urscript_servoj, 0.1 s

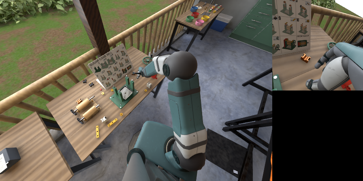R joints -42 43 105 -8 29, 501 430 928, -10 30 -95, 95 32 0, 19, tips 15 23 124, 16 71 125, 6 43 74. Torso joints 692. Base. Head 26 61. Camera -1 202 1626, 44 21 -87, 44 -90 0
servoj([-0.7244, 0.7457, 1.8259, -0.1374, 0.5052])
rq_move(204)
set_thumb([0.015, 0.023, 0.124])
set_index([0.016, 0.071, 0.125])
set_middle([0.006, 0.043, 0.074])
set_torso([0.692])
set_base([0.000, 0.000, 0.0000])
set_head([0.4543, 1.0591])

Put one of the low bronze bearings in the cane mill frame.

servoj([-0.7144, 0.8920, 1.6320, -0.1029, 0.5268])
rq_move(205)
set_thumb([0.015, 0.022, 0.124])
set_index([0.015, 0.071, 0.125])
set_middle([0.006, 0.044, 0.074])
set_base([0.000, 0.000, 0.0003])
